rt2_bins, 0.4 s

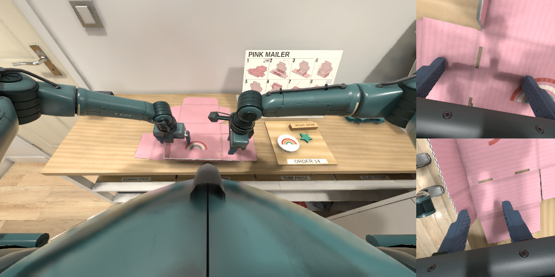R 419 -85 916, 13 9 -99, 99 -3 13, 47. L 497 144 836, 21 -1 -98, -5 -100 0, 109. Base. Head 0 53. Camera 100 0 1372, 61 0 -79, 0 -100 0

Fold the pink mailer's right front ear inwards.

0 71 122 99 111 111 128 147 128 128 128 128 128 128 0 128 128 128 128 128
